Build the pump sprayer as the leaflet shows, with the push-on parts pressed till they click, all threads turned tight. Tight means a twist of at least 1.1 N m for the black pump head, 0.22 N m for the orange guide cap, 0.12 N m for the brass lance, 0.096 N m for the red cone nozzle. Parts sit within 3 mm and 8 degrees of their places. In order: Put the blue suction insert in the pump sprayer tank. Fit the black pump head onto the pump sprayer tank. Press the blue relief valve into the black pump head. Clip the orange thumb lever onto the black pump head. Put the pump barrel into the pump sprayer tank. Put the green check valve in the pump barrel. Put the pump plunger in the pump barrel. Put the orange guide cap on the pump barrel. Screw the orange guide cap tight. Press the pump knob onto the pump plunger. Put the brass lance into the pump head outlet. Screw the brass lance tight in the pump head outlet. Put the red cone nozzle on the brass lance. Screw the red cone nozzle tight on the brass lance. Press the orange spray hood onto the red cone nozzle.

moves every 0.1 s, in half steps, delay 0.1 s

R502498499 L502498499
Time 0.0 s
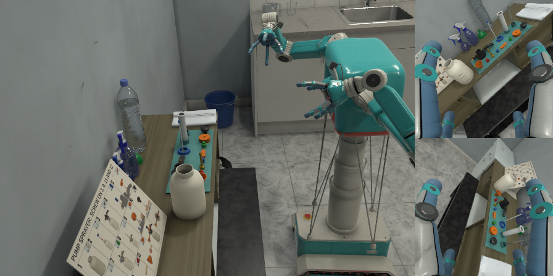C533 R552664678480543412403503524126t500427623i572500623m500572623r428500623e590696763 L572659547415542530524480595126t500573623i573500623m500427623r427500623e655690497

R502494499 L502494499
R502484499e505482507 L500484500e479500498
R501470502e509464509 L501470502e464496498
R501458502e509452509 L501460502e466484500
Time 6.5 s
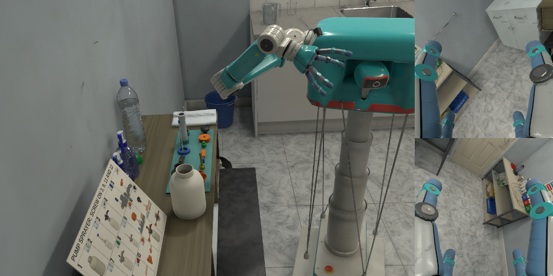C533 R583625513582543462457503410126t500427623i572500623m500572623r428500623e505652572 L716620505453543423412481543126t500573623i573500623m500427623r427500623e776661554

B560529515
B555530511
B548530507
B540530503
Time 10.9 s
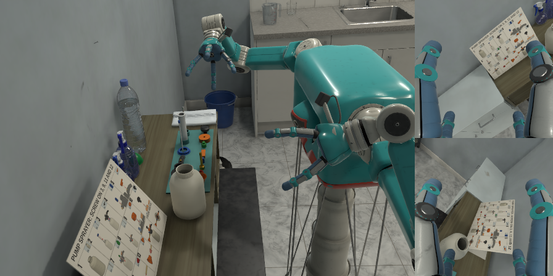C533 R492625540493543410401503510126t500427623i572500623m500572623r428500623e521652633 L531620412411543518510480597126t500573623i573500623m500427623r427500623e599660372

hold
L501498502500498500500
L500498500
hold
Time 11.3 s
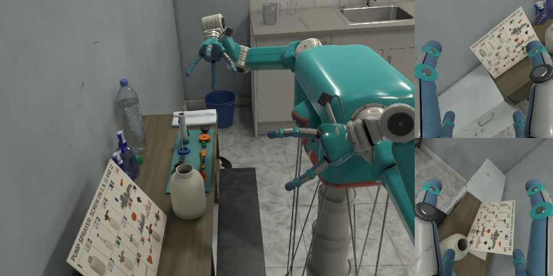C533 R493625539493543410400503509126t500427623i572500623m500572623r428500623e521652633 L531620412411543517510480598126t500573623i573500623m500427623r427500623e601660372

hold
hold
hold
R489518520512500499500t500504500i496500500m500496500r504500500 L485508520504512499500t500496500i496500500m500504500r504500500 B500500500
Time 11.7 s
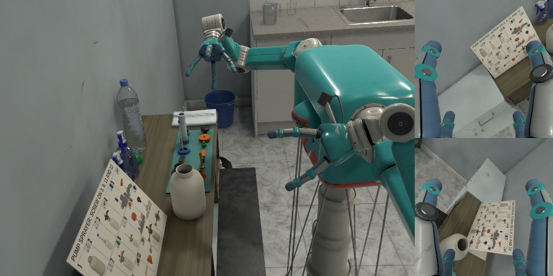C533 R493625539493543410400503509126t500427623i572500623m500572623r428500623e521652633 L531620412411543517509480598126t500573623i573500623m500427623r427500623e601660372

R475538542523500498500t500512500i488500500m500488500r512500500 L467520543512524499500t500488500i488500500m500512500r512500500
R460554558532500497500 L449528560516532501500t500488500i488500500m500512500r512500500
R460562565537500496500t500510499i490500499m500490499r510500499 L446532570517538500500t500490500i489500500m500511500r511500500
R462566571538502498500t500507499i490500499m500490499r510500499 L444534573519542499500t500493500i489500500m500511500r511500500
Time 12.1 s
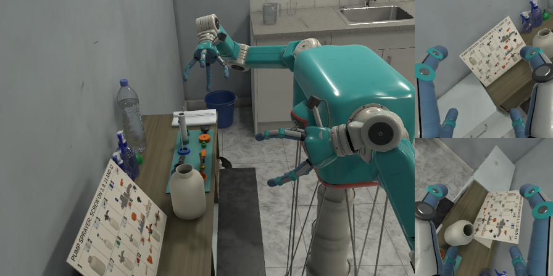C533 R487633547494555417400503509112t500437624i563500624m500563624r437500624e522650636 L524625420415541533523474594112t500563623i563500624m500437624r437500624e598663373

R457568571538502498500t500506500i489500500m500489500r511500500 L440536574520542501500t500495500i489500500m500511500r511500500
R454570571537500496500t500505500i488500500m500488500r512500500 L438536575518538502500t500495500i489500500m500511500r511500500
R456568570533500499500t500506500i487500500m500487500r513500500 L439534577517536500500t500495500i490500500m500510500r510500500
R458568569532500500500t500507500i488500500m500488500r512500500 L441534576516534499500t500493500i496500500m500504500r504500500
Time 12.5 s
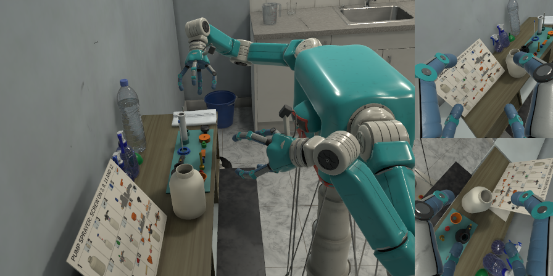C533 R478649563495576435401503510092t500445623i551500623m500551623r449500623e525648639 L512633436429535561549461578092t500555624i551500623m500449623r449500623e588669375

R456568570533500499500t500508500i488500500m500488500r512500500 L442534575514532500500t500492500i496500500m500504500r504500500
R455568568532500497500t500508500i488500500m500488500r512500500 L441536573516532501500t500498500i499500500m500501500r501500500
R455568568532502497500t500508500i488500500m500488500r512500500 L438536575516532501500t500494499i483500497m500517497r517500497
R458568569533502499500t500511500i488500500m500488500r512500500 L438536575514532500500t500500499i498500500m500502500r502500500
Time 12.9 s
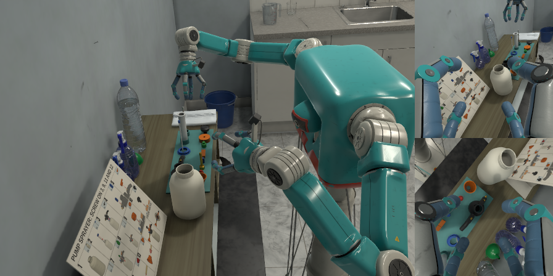C533 R469665578497589455401502510070t500454623i537500623m500537623r463500623e525647639 L499641453447527580565453559079t500548624i545500623m500455623r455500624e573675381

R459568570536500499500t500512500i488500500m500488500r512500500 L441534576514532500500t500496500i501500500m500499500r499500500
R458568569540500499500t500512500i489500500m500489500r511500500 L441536576517536500500
R457566567540500499500t500512500i495500500m500495500r505500500 L438536575519538499500
R463558558535500498500t500512500i496500500m500496500r504500500 L438536575519540499500
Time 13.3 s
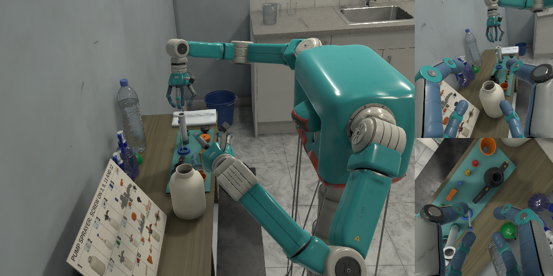C533 R460680594499598480401501511043t500467623i524500623m500524623r476500623e523646637 L485650469469517594577447535073t500545623i542500623m500458623r458500623e555683395

R471546549528500498500t500503499i494500498m500494498r506500498 L441536576517540500500
R485524528517500500500t500513494i477500489m500477489r523500489 L449530567516534501500
R497506510t500503499i498500499m500498499r502500499 L461524552513526501500
Rt500513495i486500492m500486492r514500492 L480512527507516500500
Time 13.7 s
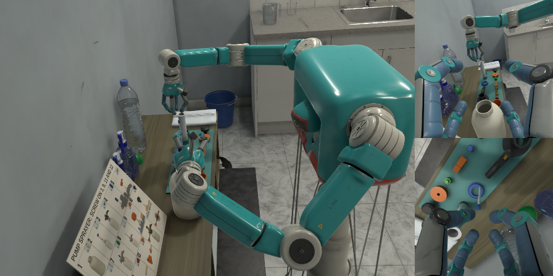C533 R453691604501600500401501511024t500477622i515500621m500515621r485500621e519647632 L473658485497503600583444504073t500544623i543500623m500457623r457500623e538685415

Rt500496503i511500505m500511505r489500505 L494502509
Rt500500501i500500501m500500501r500500501
Rt500495504i511500505m500511505r489500505
hold
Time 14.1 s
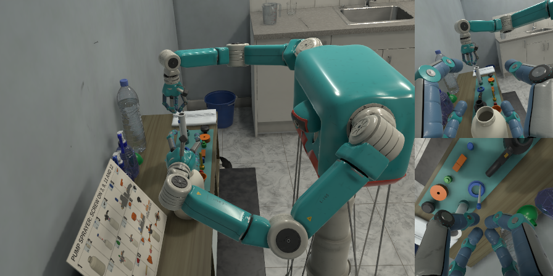C533 R453691604500600500401500511017t500482621i513500620m500513621r487500620e519647632 L470660489504500600583444496073t500544623i543500623m500457623r457500623e534684420

hold
L503496498
R503494498 L503494498
L504494499
